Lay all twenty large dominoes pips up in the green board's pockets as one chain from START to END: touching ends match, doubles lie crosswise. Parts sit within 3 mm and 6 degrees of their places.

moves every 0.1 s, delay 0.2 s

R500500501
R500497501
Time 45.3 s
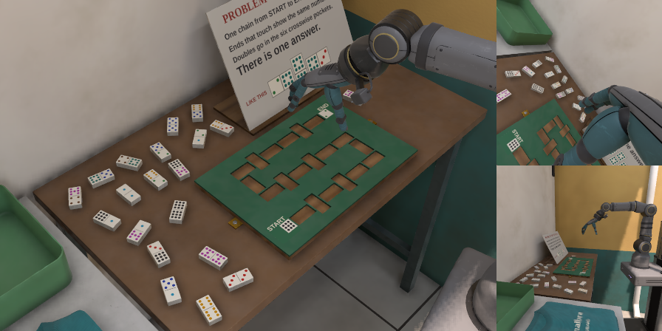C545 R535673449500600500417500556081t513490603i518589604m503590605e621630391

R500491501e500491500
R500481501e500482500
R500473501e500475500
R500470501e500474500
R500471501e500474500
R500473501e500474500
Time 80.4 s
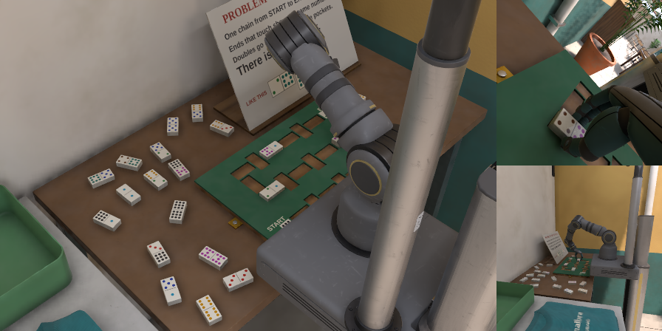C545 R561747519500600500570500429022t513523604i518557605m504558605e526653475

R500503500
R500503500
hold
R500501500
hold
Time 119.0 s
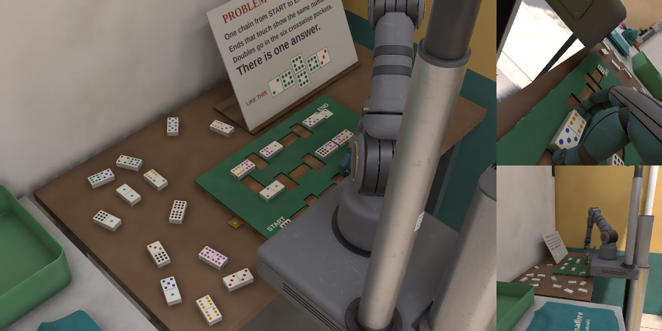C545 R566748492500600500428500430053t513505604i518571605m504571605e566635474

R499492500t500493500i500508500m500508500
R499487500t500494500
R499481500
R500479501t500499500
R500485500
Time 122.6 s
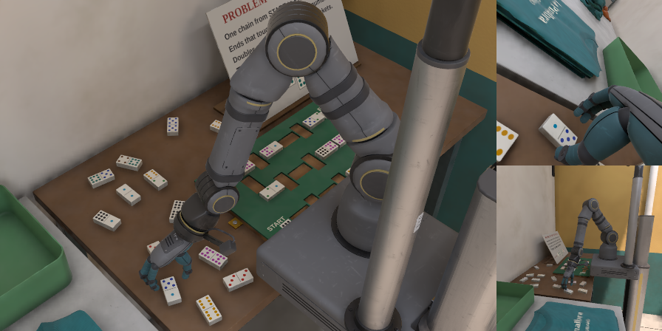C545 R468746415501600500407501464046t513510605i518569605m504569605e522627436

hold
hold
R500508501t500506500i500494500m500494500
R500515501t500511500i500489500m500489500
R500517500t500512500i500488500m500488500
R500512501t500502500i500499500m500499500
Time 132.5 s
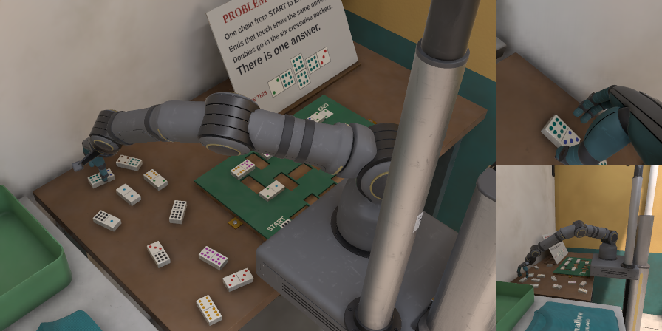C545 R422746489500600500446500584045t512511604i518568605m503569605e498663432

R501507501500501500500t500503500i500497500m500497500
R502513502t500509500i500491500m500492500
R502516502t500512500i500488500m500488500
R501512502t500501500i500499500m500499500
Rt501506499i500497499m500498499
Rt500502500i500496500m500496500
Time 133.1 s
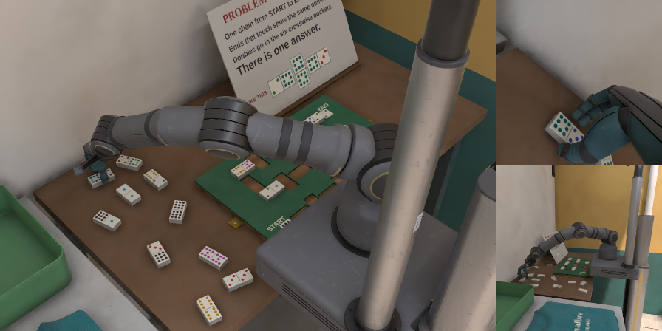C545 R422750490500600500446500584028t513519604i518559605m503560605e497666432

Ri500496500m500495500
Rt500502500i500496500m500496500
R501500500t500503500i500499500m500500499
Rt501511498i499495499m500499499
R501499500t501517495i499491497m500496498
R500497501i499490497
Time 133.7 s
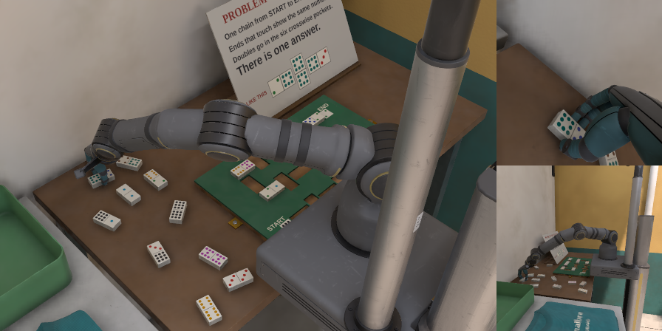C545 R422751490500600500446500584024t513521604i518557605m503558605e497667432

R500492501t501516495i500488496m501493498
R502486501i500488497
R510479501500505500500
R521475502500511500500
R536473503500519500500
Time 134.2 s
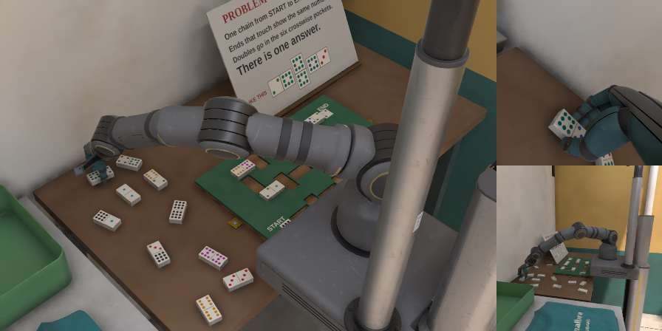C545 R423747490500600500447500585022t513523604i518557605m504558605e497663431

R549475505500526500500
R562482506500533500500
R571491506500539499500
R576497506500542499500
R578499507500543499500
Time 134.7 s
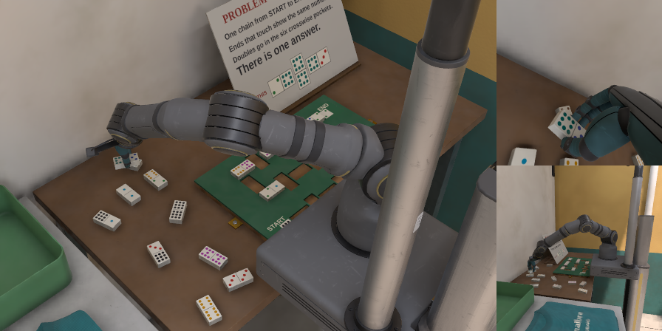C545 R444739491499600500484500599022t513523604i518557605m504557605e501653419

R578499507500543499500
R578500507500543499500
R578500507500543499500
R578500507500543499500
R578500507500543499500
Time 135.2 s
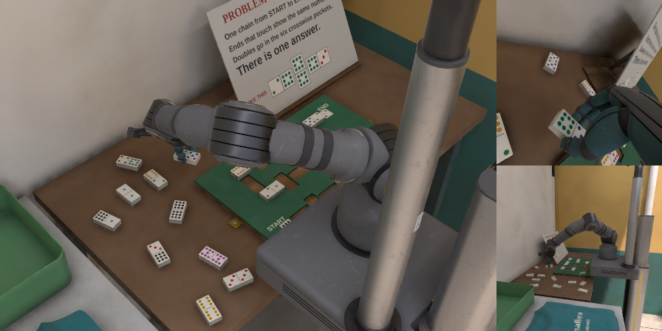C545 R478738494499600500547500588022t513523604i518557605m504557605e503651412

R578500507500543499500t502516496
R578500507500543499500
R578500507500542499500
R578500507500542499500
R577500507499542500500
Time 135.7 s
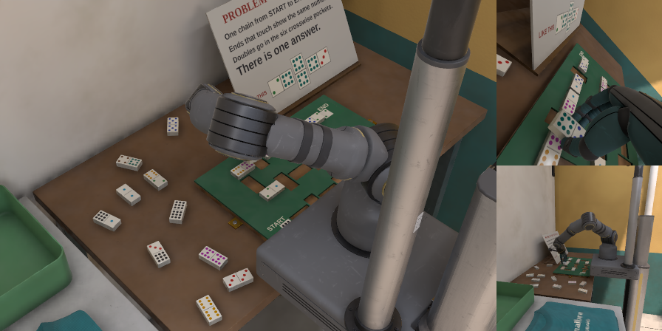C545 R512738497500600500590500543022t513522604i518556605m504557605e502650418

R577499507499543500500t502517495m499495499
R577499507500542500500
R577499506500542499500
R576500506500541499500
R572500506500539499500
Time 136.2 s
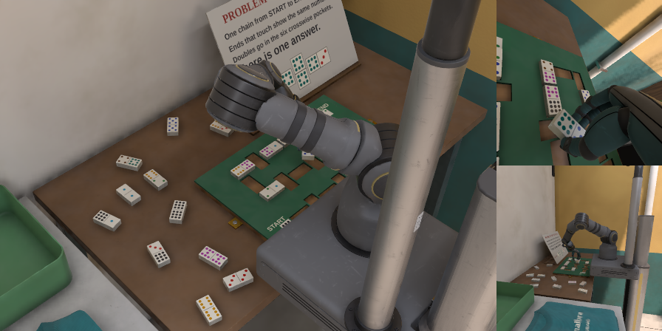C545 R546738500499600500598501480022t513522604i518556605m503557605e503651437

R565500506500535500500t502515495i499490497
R554502505500529500500
R542506504500523500500t502515496m501496499
R529510502500516500500t502516496m501495499
R518513501500510500500t501517495i500489497
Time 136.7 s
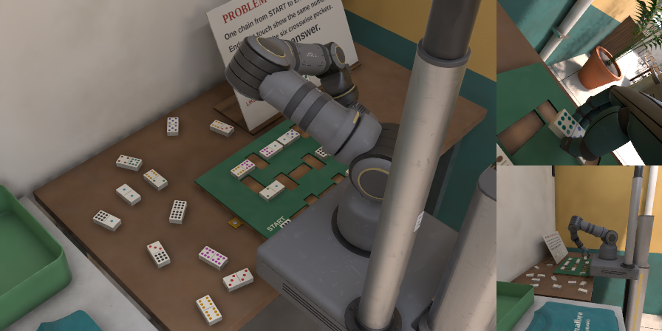C545 R573739502500600500575500434022t513522604i517557605m503557605e511656461

R509514501m500495498
R503514501t501516495
R500509500t501515495i500490497
Rt501515496m500496499
hold
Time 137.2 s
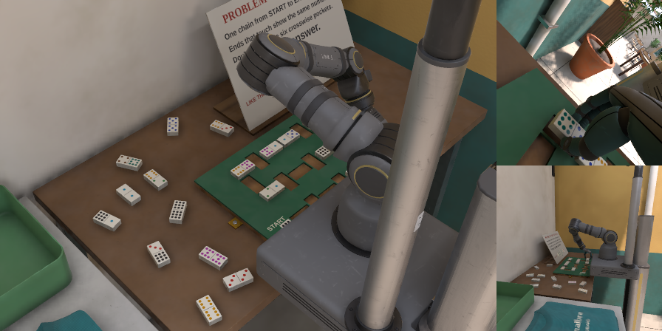C545 R577745502500600500569500428022t513522604i518557605m503557605e514660467

Rt501516495m500495498
R500500501
hold
R500501500
R501502500t501517495i499489497
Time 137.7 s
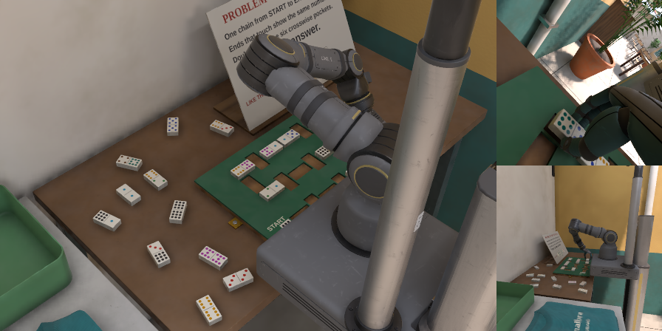C545 R577745502500600500569500428022t513522604i518556605m503557605e514660467

R501504500
R501505500
R500506500
R500505500
hold
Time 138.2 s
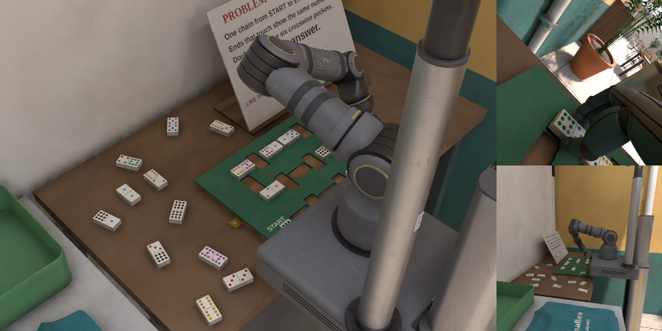C545 R577747502500600500569500428022t513522604i518557605m503557605e514661467

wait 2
Rt501510497i500493498m500497499
R500499501500499500500t500502500i500499500m500499500
Rt500499500i500501500m500501500
Rt500499500i500502500m500502500
R500498500t500499500i500502500m500502500
R500496500t500498500i500503500m500503500
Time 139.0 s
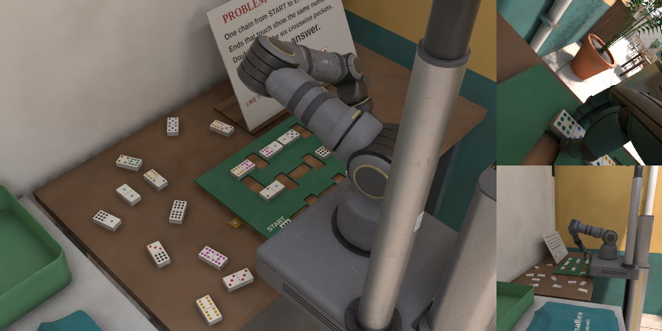C545 R577748502500600500570500429025t513520604i518558605m503558605e514661467

R500492500t500493500i500507500m500507500
R499487500500499500500t500490500i500509500m500509500
R491480499500497500500t500492500
R481476498500493500500
R466481497500488500500m501501500
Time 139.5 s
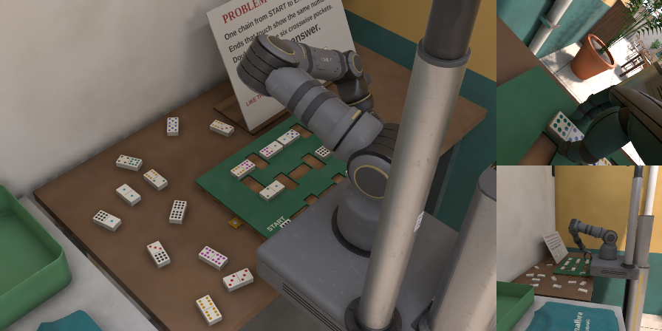C545 R577745502500600500570500429041t513513604i518566605m503566605e513658466

R453489495500483500500
R440496494500478500500
R432499493500475500500
R428500492499474500500
R426501492499474500500
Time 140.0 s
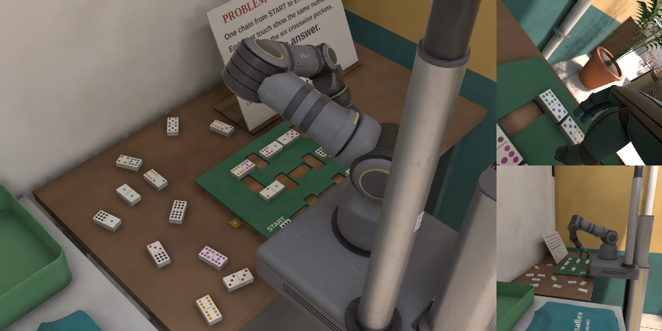C545 R559738500500600501585500447045t513510604i518568605m504569605e505653448

R426500492499473500500
R425500492500473500500
R426500492500473500500e495504464
R426500492500473501500e496506470
R426500492500473501500e496509475
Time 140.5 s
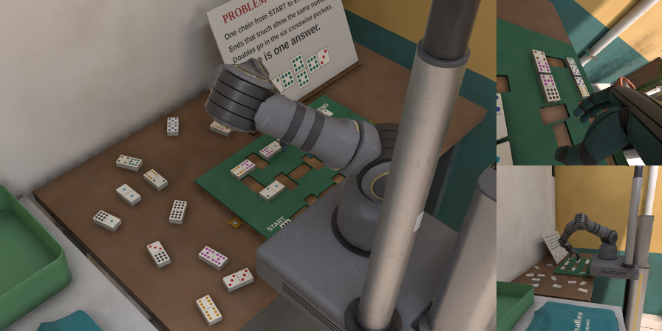C545 R526738497501600500599499485046t513510604i518568605m504569605e501652429

R426500493500473501500
R426500493500473500500
R426500492500473500500
R427500492500473501500
R428500492499474501500
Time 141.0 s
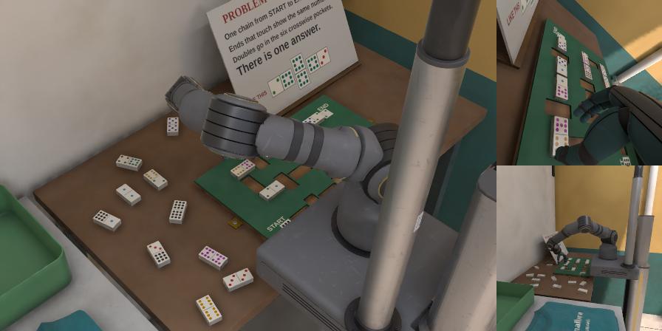C545 R493739493501600500596499526046t513510604i518568605m504569605e499657420

R432502493499475501500
R438504495500477501500
R449509496500481501500
R460514497500485501500
R473517498500490501500
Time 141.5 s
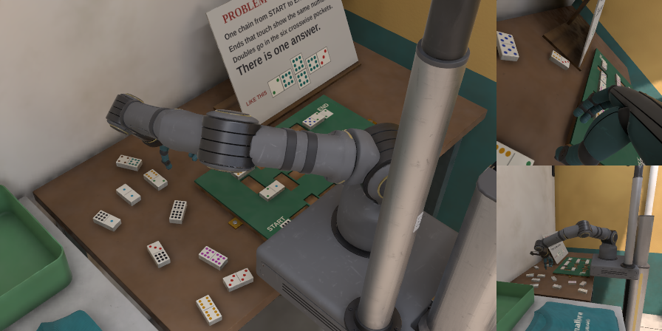C545 R463739489501600500580499560046t513510604i518568605m504569605e497665422

R483516500500494501500
R492511501
hold
hold
hold
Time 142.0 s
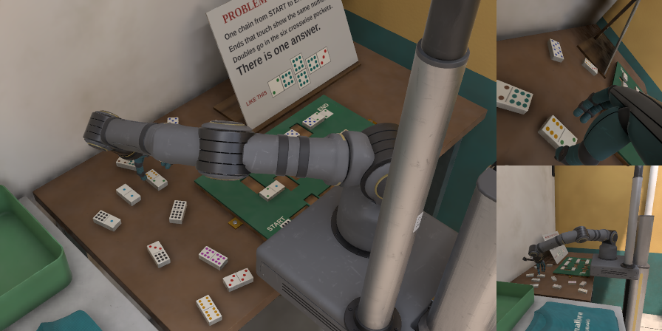C545 R453746488500600500572500570046t513510604i518568605m504569605e496671425

hold
hold
R502499501
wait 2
R501499501
hold
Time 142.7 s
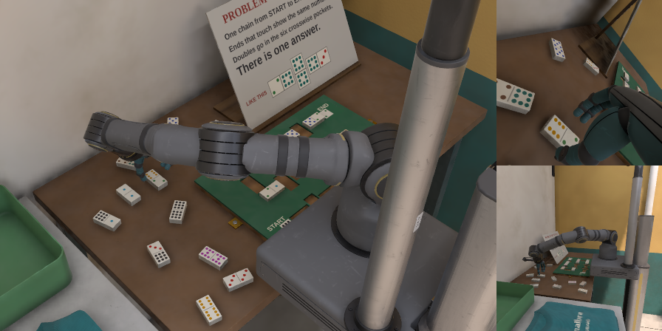C545 R453746489500600500572500570046t513510604i518568605m504569605e496671425

hold
R500508501500499500500t500506500i500494500m500494500
R500515501t500512500i500489500m500489500
R500518501t500512500i500488500m500488500
R501513501t500503500i500498500m500499500
Rt501508498i499495499m500498499
R501503500t501514496i499491497m500496498
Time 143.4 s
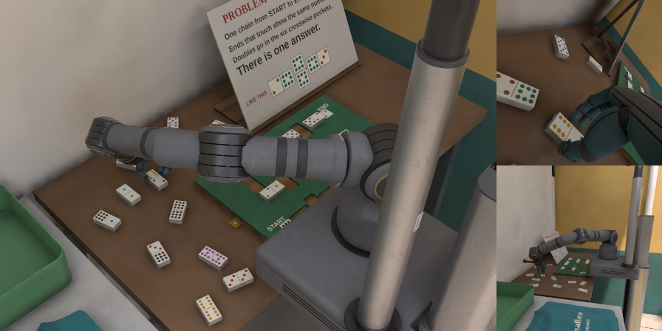C545 R453750489500600500571500570025t513520605i518558606m504558605e496674426

Rt501518495i499488497m500493498
Rt501515496
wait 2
R501499501
R501497501
R501492501
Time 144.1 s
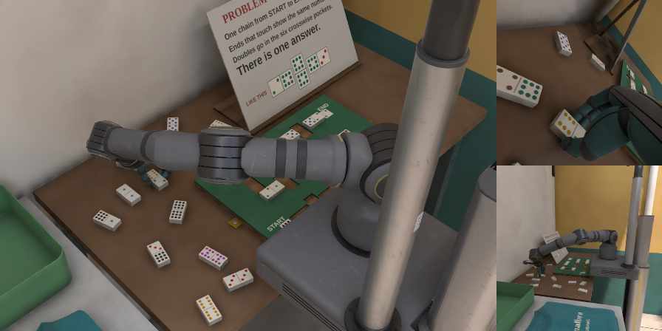C545 R453751489500600500571500570022t513523604i517557605m504558605e496674426

R502486501
R508479500
R518475499
R532473497
R544475496e512463468
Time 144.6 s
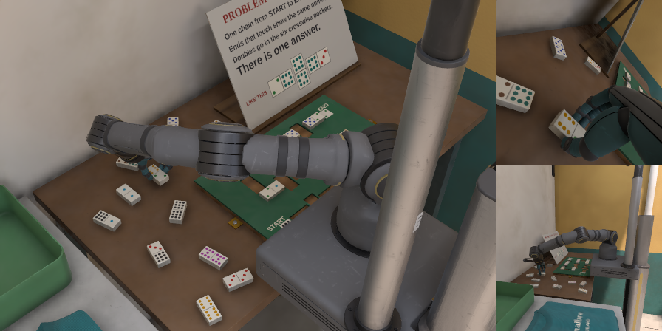C545 R456745489500600500571500570022t513522604i517557605m504558605e496669423

R556482494
R564491493
R569497493
R570500493
R566500493500501499500
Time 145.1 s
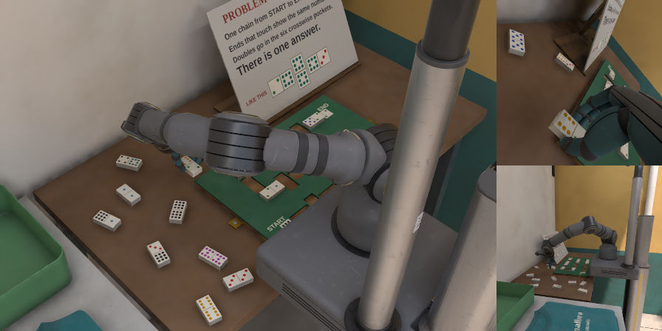C545 R479738486499600500571500570022t513522604i517557605m504558605e503653410

R560500494
R549503496
R539506497
R526510498
R517513499
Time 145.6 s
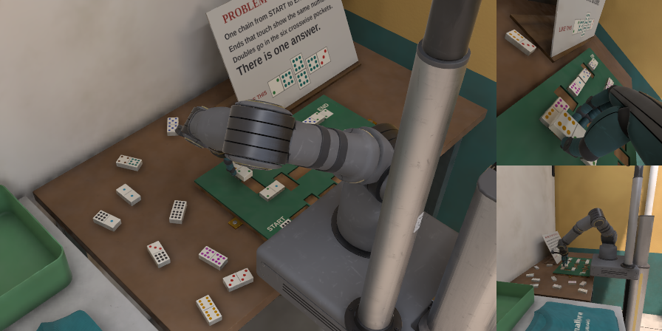C545 R503739483500600500571500570022t513522604i517557605m504558605e509644405

R509515500
R504514501
R501509500
R500504501
hold
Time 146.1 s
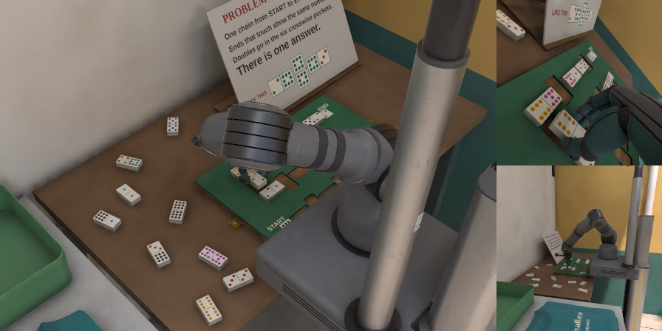C545 R508745483500600500572500570022t513522604i517557605m504558605e507646406

hold
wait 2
R500501501
R499502501
R499504501
R500506501
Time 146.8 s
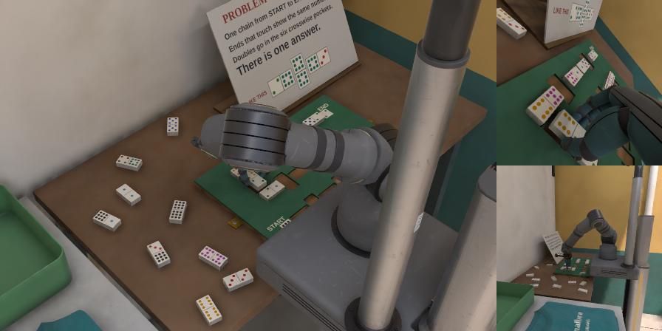C545 R508746483500600500572500570022t513522604i517557605m504558605e507647406

R501506501
R501504501
hold
hold
hold
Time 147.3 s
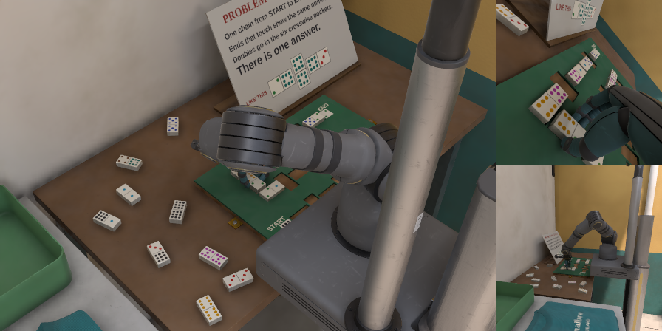C545 R508748483500600500572500570022t513522604i517557605m504558605e506648407

Rt500508498i500495499m500498499
R500499501500499500500t500501500i500499500m500499500
Rt500499500i500501500m500501500
Rt500498500i500502500m500502500
R501498501t500498500i500502500m500503500
R501496501t500498500i500503500m500503500
R501492501t500492500i500508500m500508500
R499487501t500491500i500508500m500508500
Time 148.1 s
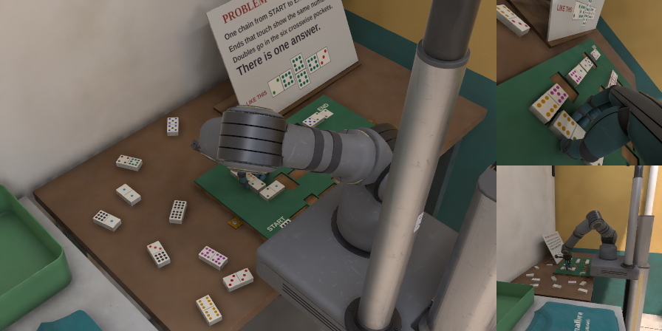C545 R508747483500600500571500570028t512519604i517559605m504560605e506648406

R491480503500498500500i500507500
R481477506500496500500
R466481510500493500500
R455489514500491500500
R442496517500489500500
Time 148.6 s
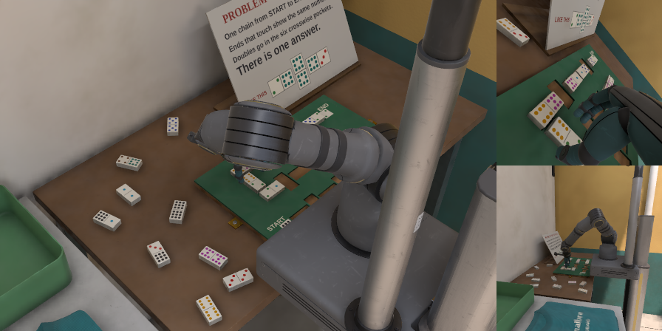C545 R504740484500600500569500572045t512511604i517568605m504568605e509644406

R433499519500487500500
R428500520500486500500
R427500521500486501500
R427500521500486501500
R428500521500486501500
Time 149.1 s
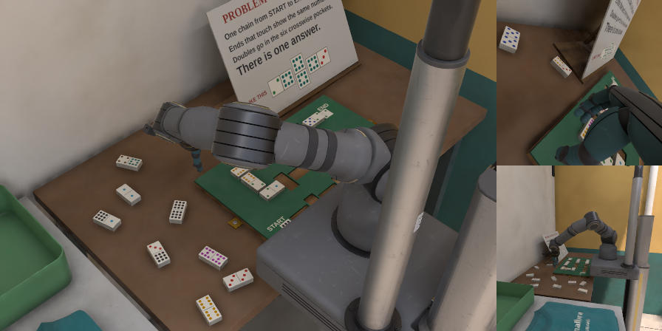C545 R477738491501600500555499583046t512510604i517569605m504569605e502653413

R432502519500486501500
R438505518499488501500
R449510515500490501500
R460515512500492501500
R473517508500494501500
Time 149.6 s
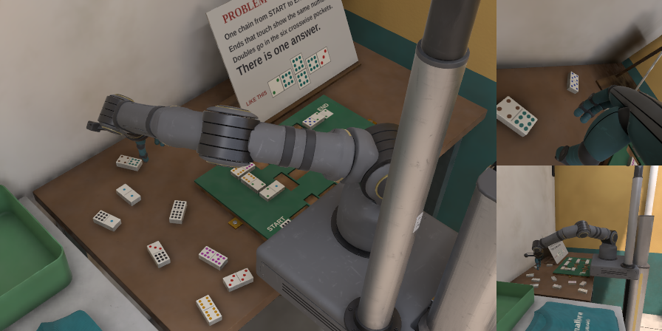C545 R447739499501600500538500593046t512510604i517569605m504569605e496668430

R483516505
R492511503
R497505502500499501500
hold
hold
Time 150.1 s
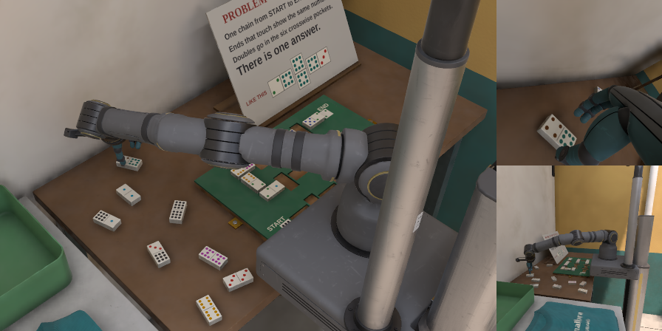C545 R437746502501600500532500595046t512510604i517569605m504569605e497678439

hold
R500508500t500504500i500497500m500498500
R500515500t500509500i500492500m500492500
R500517501t500513500i500488500m500488500
R501512501i500489500m500489500
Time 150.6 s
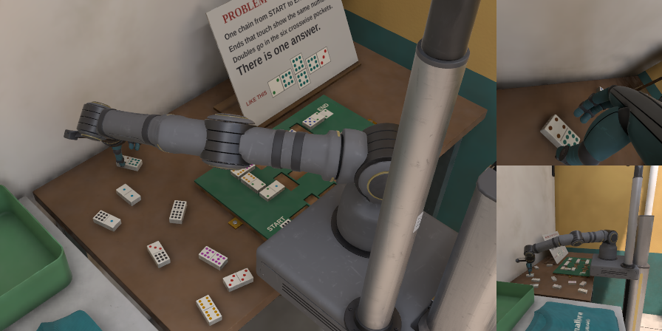C545 R437748502501600500531500595040t512514604i517566605m504566605e497680439

R501507501t501504500i500497500m500499500
Rt501509498i500495498m500499499
Rt502516495i500491497m500497498
Rt501516495i500490497
Ri500489497m500495499
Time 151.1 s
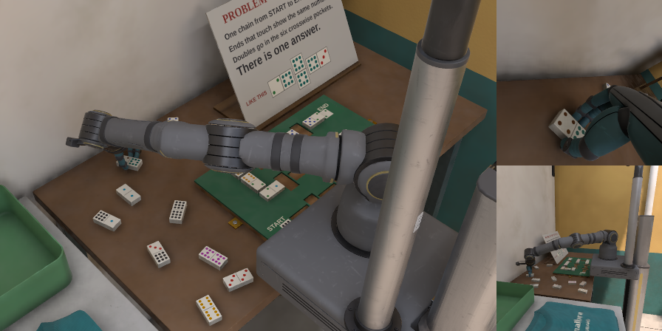C545 R436751502500600500531500595023t513523604i518558605m504559604e497683440

hold
R501498501
R501497501m500495499
R500492501
R502486500
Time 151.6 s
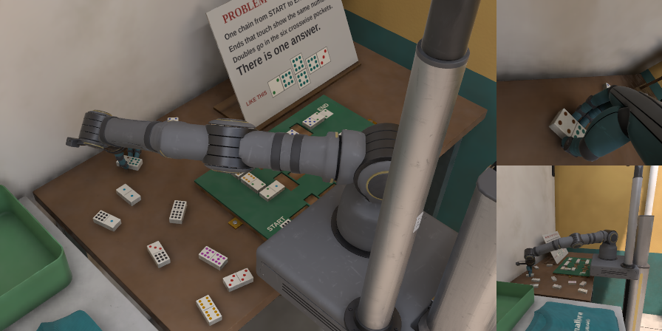C545 R437751502500600500531500595022t512523604i518558605m503559605e497682440

R509479501500501500500
R519475502500502500500
R533473503500503500500
R547474504500505500500e503454467
R560482504500506500500e506457467
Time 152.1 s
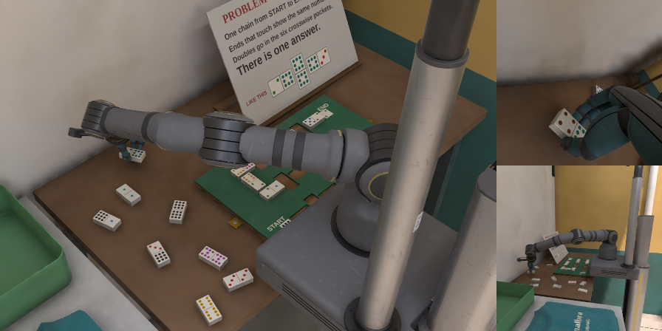C545 R442743503500600500533500594022t512523604i518558605m503558605e496671433

R569491505500507500500
R573498506500508500500
R575499507500508499500
R575500506500508499500
R575500506500508499500
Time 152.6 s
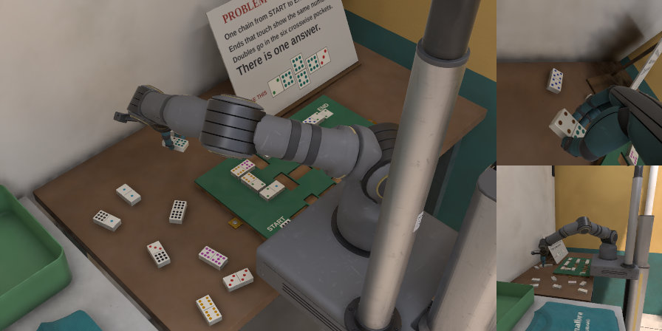C545 R470739505499600500542500591022t512523604i518558605m503558605e500654422

R574500506500508499500
R574500507499508499500
R574499507499508499500
R574500507500508500500
R573500506500508500500
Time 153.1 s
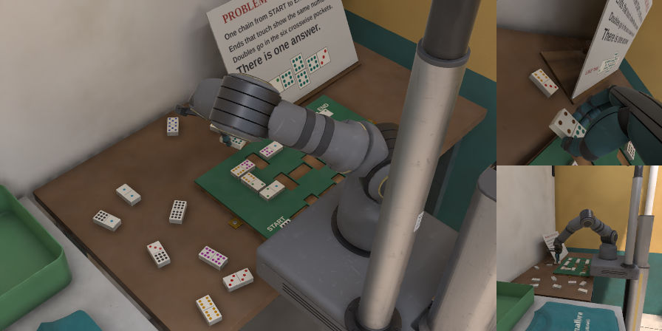C545 R503739508500600500552500585022t512523604i518558605m503558605e505644423

R573500506500508500500
R573499506500508499500
R574499506500508499500
R574499506500507499500
R573500506500507500500
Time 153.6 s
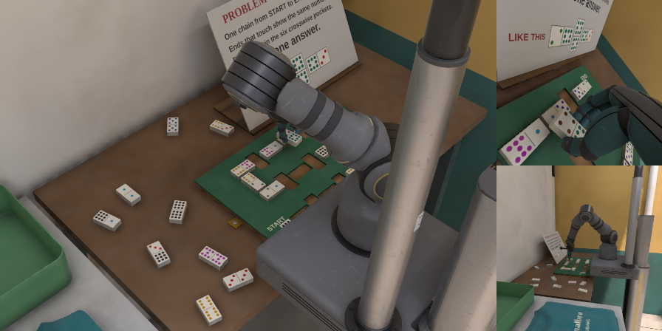C545 R535738510500600500562500578022t512523604i518558605m503558605e510637432

R568500506500507500500
R562500505500507500500t502515496i499489497m500494498
R551503504500506500500
R540506503500504499500
R527510503500503499500
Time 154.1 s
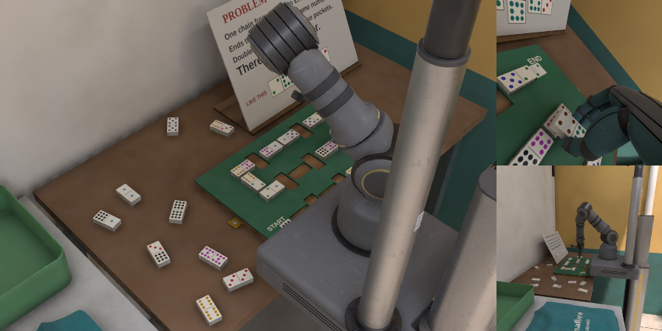C545 R564739512500600500570500572022t513523604i518557605m503558605e520632449

R517513502
R508514502
R504514501
R500509501
hold
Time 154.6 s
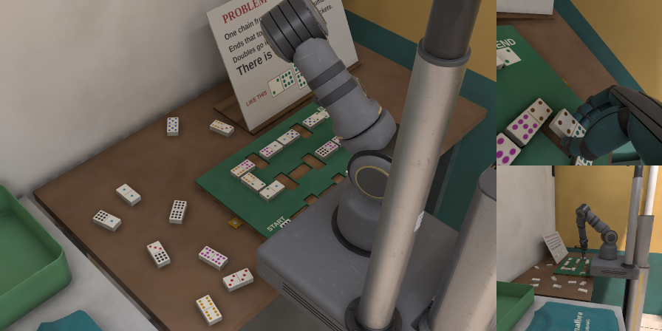C545 R572744513500600500572500570022t513523604i517557605m503558605e523635457

hold
R500500500
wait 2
R500501500
R500502500
R500504500
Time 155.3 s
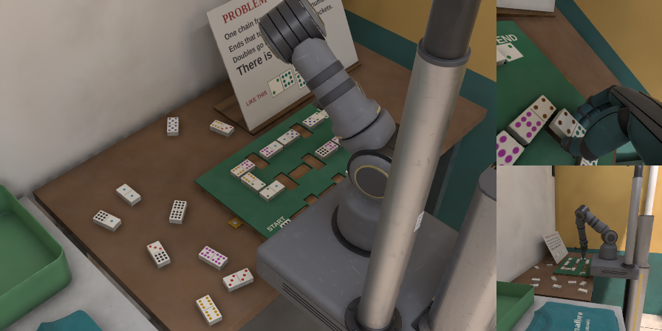C545 R572746513500600500572500570022t513523604i517557605m503558605e522636458

R500506500
R500506500
R500505500
hold
hold
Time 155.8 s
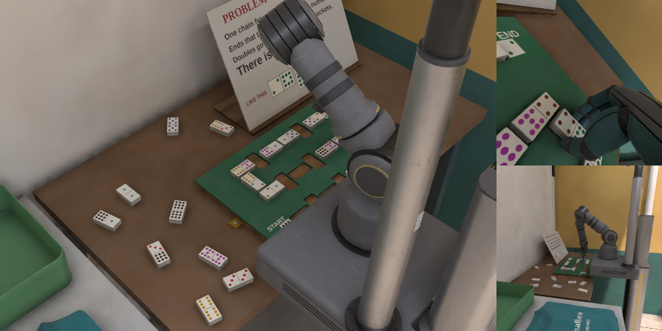C545 R572748513500600500572500570022t513523604i517557605m503558605e522638460

R500500501500499500500t500512497i500492498m501496498
R500499501500498500500t500504499i500497499m500499499
Rt500499500i500501500m500501500
Rt500499500i500501500m500501500
R500498501t500499500i500502500m500502500
R500497501t500498500i500502500m500503500
